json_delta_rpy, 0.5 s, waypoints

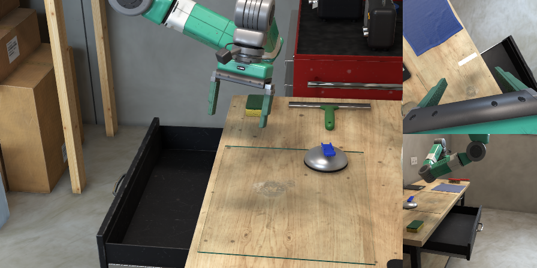R 303 -343 1172, -14 -25 -96, -95 31 6, 110. Base. Camera 451 -1635 1820, -15 87 -47, 99 16 -4

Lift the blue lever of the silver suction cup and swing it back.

{"arm": {"position": {"x": 11.2, "y": 4.2, "z": -3.6}, "rotation": {"roll": 1.2, "pitch": -4.3, "yaw": -6.8}}}
